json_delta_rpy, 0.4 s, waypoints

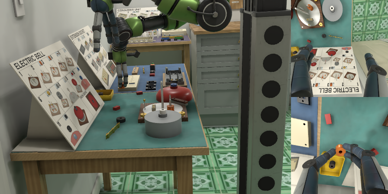R 426 -103 889, 0 0 -100, -29 96 0, 16, tips 0 -17 144, 12 16 146, -12 17 147. L 411 290 1114, 0 0 -100, 17 98 0, 126, tips 0 75 145, 12 -74 147, -12 -74 147. Base. Camera 242 1284 1255, 6 -95 -30, -100 -5 -6

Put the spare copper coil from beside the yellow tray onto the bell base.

{"right": {"position": {"x": 34.5, "y": -144.4, "z": 35.8}, "rotation": {"roll": -0.1, "pitch": 0.0, "yaw": 29.2}, "grip": 0.01, "thumb": {"thumb_x": 0.0, "thumb_y": 9.8, "thumb_z": -3.9}, "index": {"index_x": 0.0, "index_y": -9.4, "index_z": -3.1}, "middle": {"middle_x": 0.0, "middle_y": -9.7, "middle_z": -3.1}}, "left": {"position": {"x": 0.0, "y": -0.7, "z": 0.2}, "rotation": {"roll": 0.1, "pitch": 0.0, "yaw": 0.0}}, "base": {"forward": 0.2, "left": 0.0, "turn_left": 0.0}}
